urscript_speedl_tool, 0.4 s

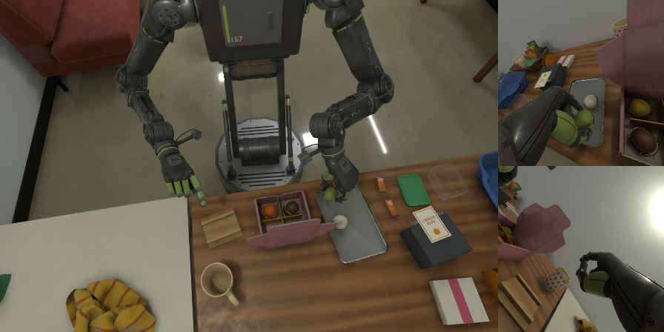R -206 731 266, 16 63 -76, 51 -71 -49, 0, tips 33 78 94, 29 110 121, 5 40 64, -10 37 59, -22 37 55. L 192 788 300, -14 98 -15, -72 0 70, 21, tips 15 -21 124, 15 -70 125, 7 -44 72, -10 -40 64, -21 -39 57. Base. Camera 876, -6 89 45, 100 6 0

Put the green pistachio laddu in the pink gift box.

speedl(in_tool([0.000, 0.000, 0.000, 0.00, 0.00, 0.00]), a=5) # right
rq_move(255) # right
set_thumb([0.000, 0.000, 0.000]) # right
set_index([0.000, 0.000, 0.000]) # right
set_middle([0.000, 0.000, 0.000]) # right
set_ring([0.000, 0.000, 0.000]) # right
set_little([0.000, 0.000, 0.000]) # right
speedl(in_tool([0.170, 0.025, -0.014, -0.01, 0.12, 0.13]), a=5) # left
rq_move(211) # left
set_thumb([0.000, -0.004, -0.001]) # left
set_index([0.000, 0.003, 0.000]) # left
set_middle([0.000, 0.000, 0.000]) # left
set_ring([0.000, 0.000, 0.000]) # left
set_little([0.000, 0.000, 0.000]) # left
set_base([0.000, 0.000, 0.000])
